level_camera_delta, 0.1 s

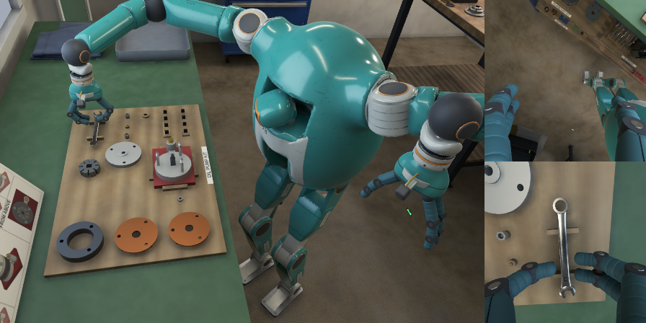R -410 768 936, 0 100 -1, -98 0 -18, 22, tips 0 -20 129, 12 19 131, -12 19 131. L 341 557 451, -1 100 -1, -66 0 75, 126, tips 0 75 145, 12 -74 147, -12 -74 147. Base. Camera 822, 5 69 72, 100 -7 0

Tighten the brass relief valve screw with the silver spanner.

R500508501500500500500t500500500i500500500m500500500 L500500500 B500500500
